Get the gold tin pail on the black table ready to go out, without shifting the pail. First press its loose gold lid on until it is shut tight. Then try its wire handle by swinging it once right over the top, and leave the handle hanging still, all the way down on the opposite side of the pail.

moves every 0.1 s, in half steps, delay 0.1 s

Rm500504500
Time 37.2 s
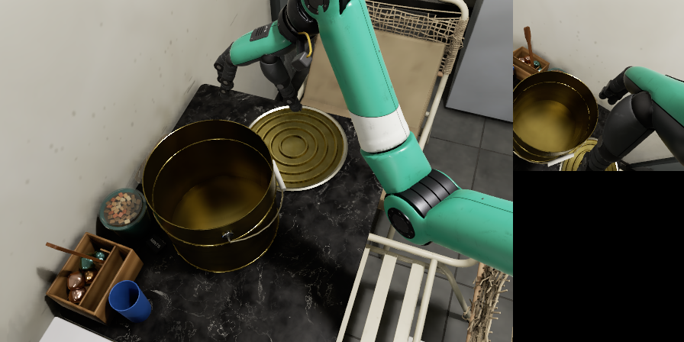C555 R481662407500600500408500539119t521486652i530630654m506630655

Rm500517496
Rm501517495
Rm501517494
Rm501517493
Rm500517492
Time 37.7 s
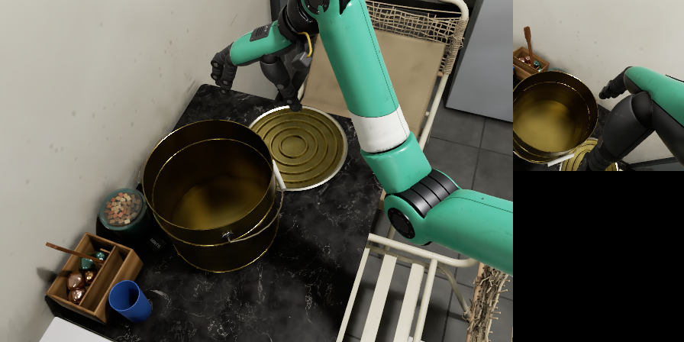C555 R481662407500600500408500539119t521486652i530630654m506650649

Rm500516491
Rm500514492
Rm500510494
Rm500507496
Rm500506496
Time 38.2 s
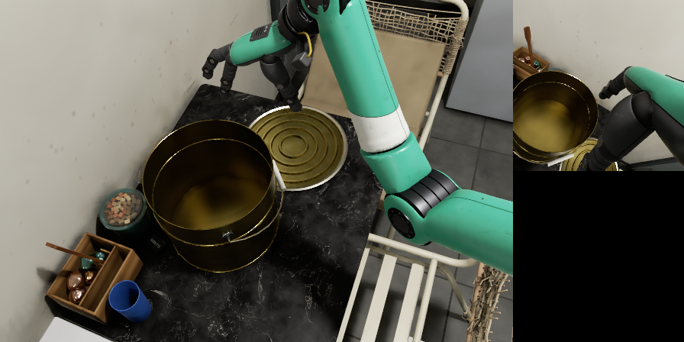C555 R480662407500600500408500539119t521486652i530630654m507673637

Rm500505497
Rm500505497
Rm500504498
R498506508494508504500m500504498
R497518520484518509500m500504497
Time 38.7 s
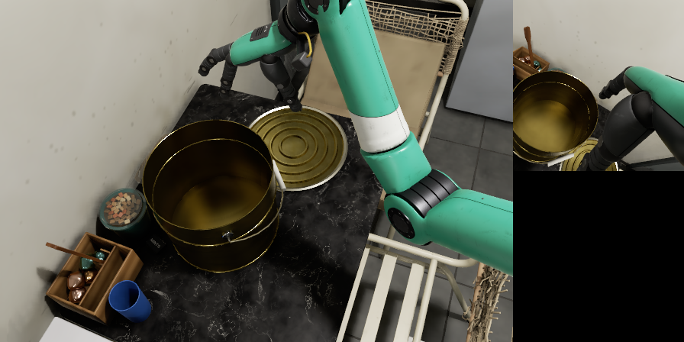C555 R480662407499600499408500540119t522486652i530630654m507681632

R496530534475530515500m500505496
R494540542467538522500m500505496
R495548546461544524500m500504497
R495552550457548527500m500503498
R495552550455550527500
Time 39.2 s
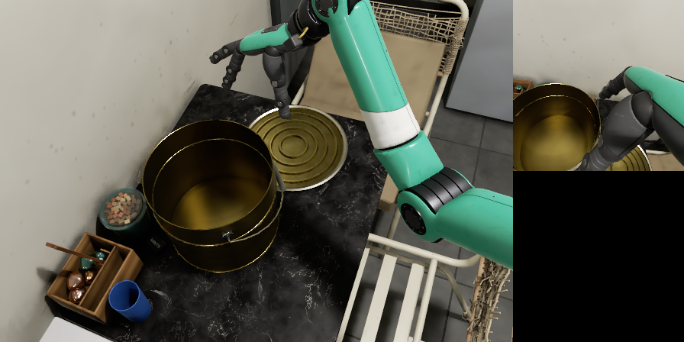C555 R478672416477594473427502568119t522486652i530630654m507689627

R495554550455550527500
R497556548453550527500m500501498
R497556546454550529500m500502497
R497554544454550529500m500503496
R498554542451550527500m500505493
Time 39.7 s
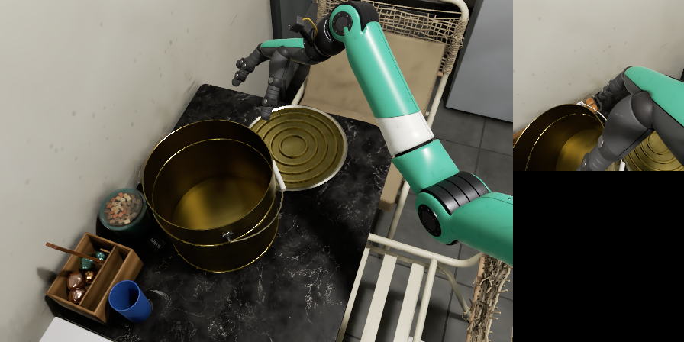C555 R475686429439566456462525589119t521486652i530630654m507689627

R498552542451548527500
R498554540450548529500
R498554538450548529500
R498552536449546527500m500504495
R496552534449546527500
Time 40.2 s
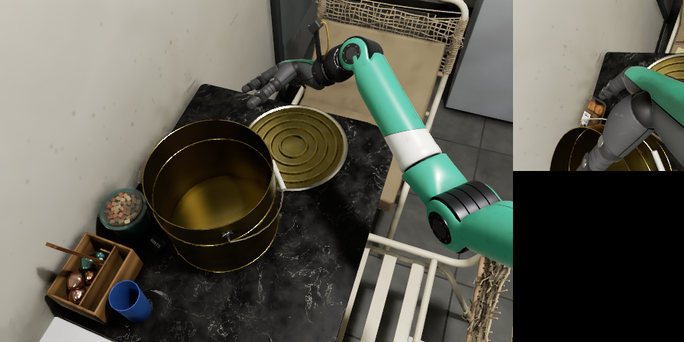C555 R473699441409525468489561578119t521486652i530630654m507690625

R496554532450546529500m500503496
R496552532450544529500m500499500
R496550532448544529500m500498502
R496550528448544529500m500496504
R496548526448544529500
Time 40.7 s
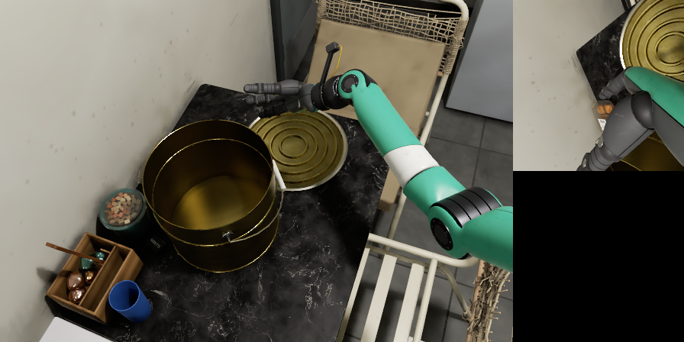C555 R472712452401490505493590542119t521486652i530630654m507692623

R496546528450544529500
R496546526450544531500
R495544524450544531500
R495544524450544531500
R497540524454544531500
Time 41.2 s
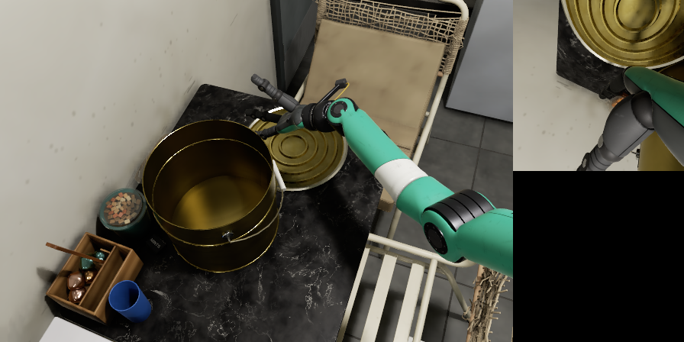C555 R472724462419476553473596502119t521486652i530630654m507689625

R497536520458540529500
R499528516463534524500
R501522512471528520500
R498514508483518513500
hold
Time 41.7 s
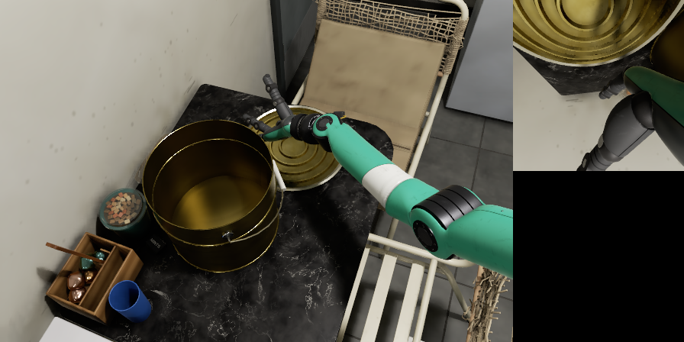C555 R473732468447483583447583483119t521486652i530630654m507689625

hold
hold
R486506495501498490500
R471512488503498480500
R465514484503498478500
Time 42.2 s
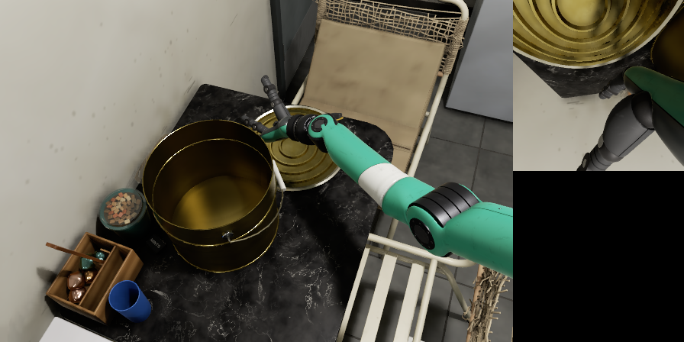C555 R470733468446485583451585484119t521486652i530630654m507689625

R467516486503498480500
R477520491503498486500
R492526494
R498528496498500498500
R500524498
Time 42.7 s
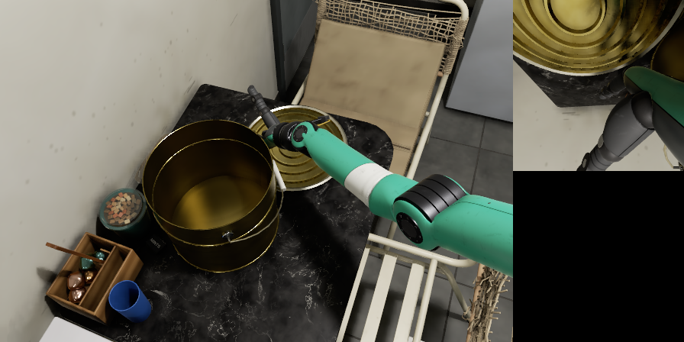C555 R465740465444490582462591485119t521486652i530630654m507689625

R502516500
R502510498500500498500m501502498
Rm504503497
R502504498m507504496
Rm509505495
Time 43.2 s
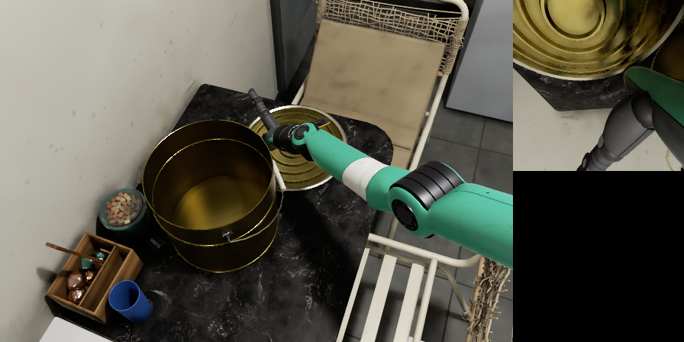C555 R465742465443491582463591484119t521486652i530630654m504686630

Rm510506493
R502504498m511508490
R502502496508494494500m511510486
R502496496513486489500m510511485
R504494494517482485500m507511485
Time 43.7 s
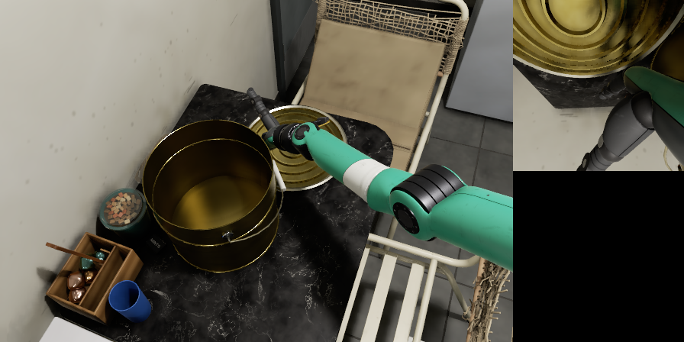C555 R464740464441489580463592485119t521486652i530630654m509688627

R508492492519480483500m503509488
R515496489521478481500m499507491
R521498487525478479500m495504495
R529498484527480478500m495501499
R535500484527482478500m497498501
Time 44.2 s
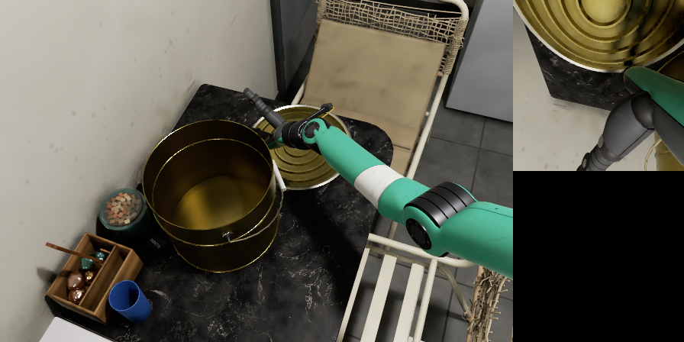C555 R466737461426485565478598497119t521486652i530630654m504693622

R541500484525484479500m502500499
R547498483525486479500m507502497
R559498487525488479500m511501498
R570500490521492481500m512501499
R576502494517498487500m509500500
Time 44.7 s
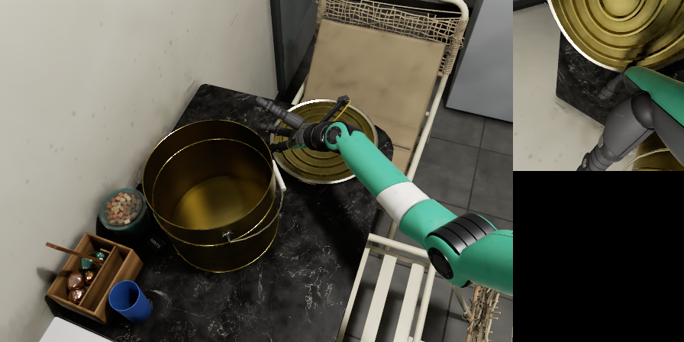C555 R478736456415488551497598517119t521486652i530630654m509689625

R578502497514502491500m503501499
R574500502508502494500m494501500
R568500504506504496500m486501500
R560502504504506498500m486500500
R548502503502506500500m487501497
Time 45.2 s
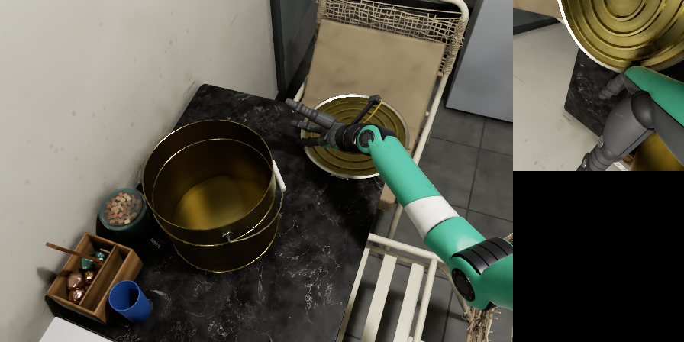C555 R498736456415490552504596526119t521486652i530630654m504689627

R536500504502506500500m494505493
R528500502m504505493
R516504501m514505493
Rm514505493
Rm514506492
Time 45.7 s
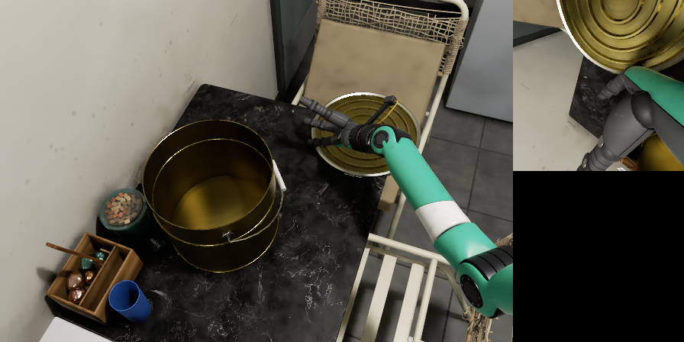C555 R506736457417489555505596527119t521486652i530630654m503689626

Rm513505493
Rm509501499
Rm501497504
Rm490495507
Rt500505501m487491510
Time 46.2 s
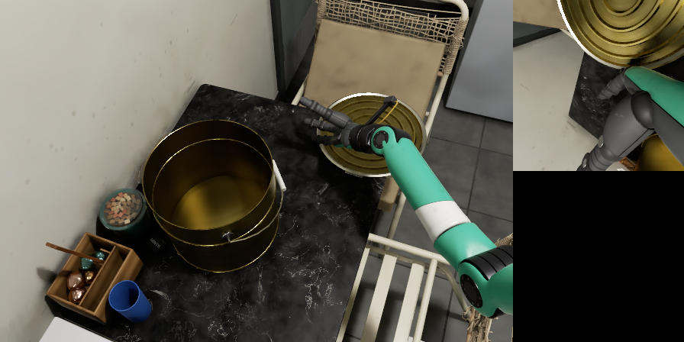C555 R506737457417489555505596526119t521486652i530630654m515690625

R502488500t500510501i500494501m492444528
R508472500t500515501i500489501m498432525
R532472500496496496500t500513501i500488501
R564486502494492494500i500489500
R592500503492490492500t500505500i500489500m500491500
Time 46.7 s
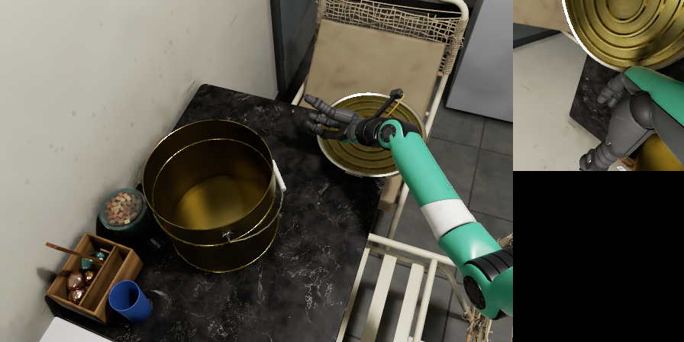C555 R511732457416492553506597525097t521502653i530617655m505621654

R610510500492488492500t500504499i500490499m500490500
R620514495492488492500t500506499i500489500m500488500
R622516491490488493500t500510500i500488500m500488500
R622518489490488495500t500511500i500487500m500488500
R621518487492490496500t500511500i500488500m500488500
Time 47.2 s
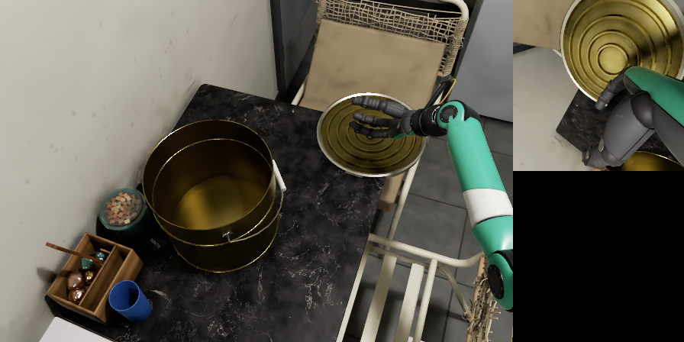C555 R543736455411502545511598517070t521512653i530599655m505605654

R621518483492492496500t500510500i500488500m500488500
R621520479492492496500t500509500i500488500m500488500
R617526477492494498500t500509500i500495500m500488500
R613536475492498500500t500510500i500495500m500490500
R601552472490502503500t500509500m500495500
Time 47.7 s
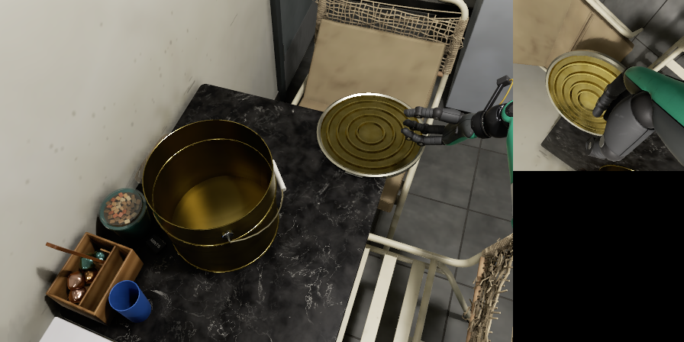C555 R576743449408507539512599510038t521527653i530584655m506586654

R585568473490506507500t500504500m500497500
R559582477492510508500t500500499m501500500
R527592480493514510500t500504499i500497499m500498500
R501584486495516510500t500502500i500500499m500499500
R488566493496514508500t500503500i500498500
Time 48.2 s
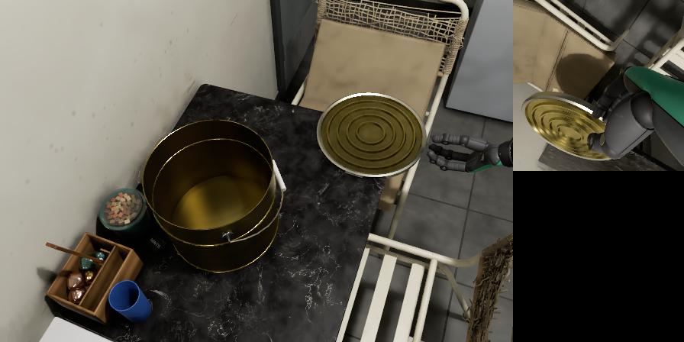C555 R592764443411502546503600502026t522534653i530580654m506582654

R486542497496510504500t500507498i500496499m500498499
R492518500t501511498i500493499m500496499
Rt500498501i500502501m500500501
Ri500505501m500502501
Rt499494502i500503501m500501501
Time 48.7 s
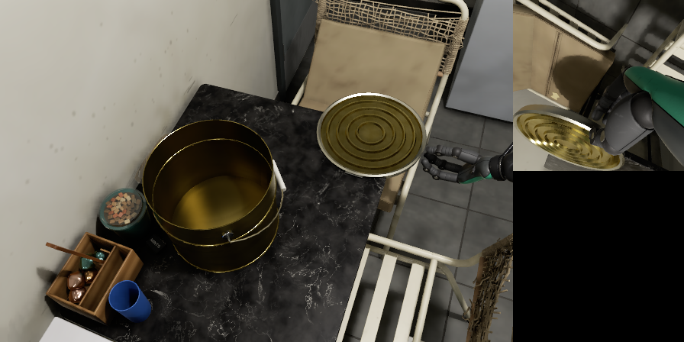C555 R590771442414500551500600500018t522540652i530577654m506579654

R488498507t500501500i500498500m500499500
R473498518t500506498i500495499m500497499
R463500522t500504500i500499500m500499500
R463500522t499500500m500499500
R475498515t500498501
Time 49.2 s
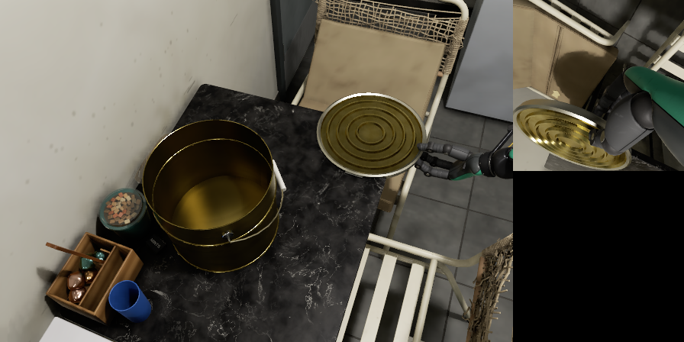C555 R584771446414500551500600500017t522540653i530577654m506579654

R490500507
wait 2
Rt500501500
Rt500505500i500495500m500495500
hold
Rt500505500i500495500m500495500
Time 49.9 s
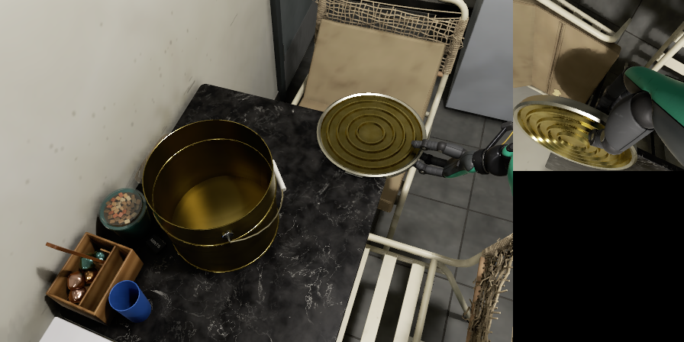C555 R582771448414500551500600500017t522539653i530577655m506577655

Rt500504500i500495500m500495500
Rt500504500i500495500m500495500
Rt500504500i500499500m500498500
Rt500507498i500495498m500498499
Rt502519493i500488495m500494497
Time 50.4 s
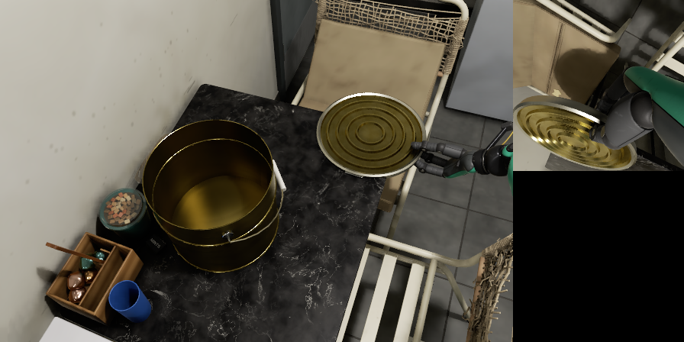C555 R582771447414500551500600500006t522545654i530571655m506572655

Rt503529487i499480491m501490494
Rt504530486i499479491m501489494
R500492500502500504500t503530487i499478491m501488495
R500480500505500510500i500479491
R500470500507500514500
R500464500511500515500m500489495
R498456500511498517500
